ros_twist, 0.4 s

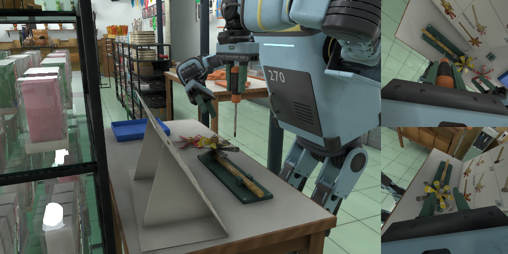R 378 -50 167, 1 85 -53, 81 30 50, 42. L 385 157 284, 1 1 -100, 42 -91 0, 29. Base. Camera 800 932 432, -32 -90 -29, -94 34 -2

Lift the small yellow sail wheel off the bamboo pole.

right_twist: {linear: {x: 0.000, y: 0.042, z: -0.008}, angular: {x: -1.03, y: -0.75, z: 0.80}}
right_gripper: {position: 0.042}
left_twist: {linear: {x: 0.004, y: 0.152, z: 0.024}, angular: {x: -0.01, y: 0.00, z: 0.77}}
left_gripper: {position: 0.000}
cmd_vel: {linear: {x: 0.000, y: 0.000}, angular: {z: 0.000}}
